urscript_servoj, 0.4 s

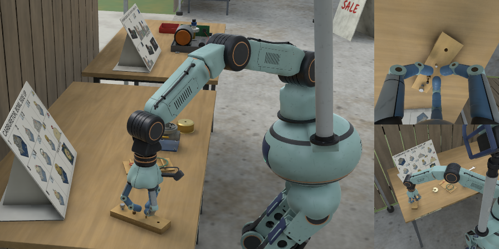R joints -50 62 53 -8 60 -11, 411 518 39, 1 -1 -100, 43 91 0, 15, tips 0 -16 133, 14 8 132, -13 8 132. Torso joints 277. Base. Camera 198 1832 852, 7 -92 -38, -99 -10 4
servoj([-0.8737, 1.0822, 0.9319, -0.1317, 1.0429, -0.1962])
rq_move(227)
set_thumb([0.000, -0.016, 0.133])
set_index([0.014, 0.008, 0.132])
set_middle([-0.013, 0.008, 0.132])
set_torso([0.277])
set_base([0.000, 0.000, 0.0000])

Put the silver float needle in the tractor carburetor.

servoj([-0.8713, 1.1104, 0.9256, -0.1335, 1.0192, -0.1952])
set_index([0.013, 0.008, 0.132])
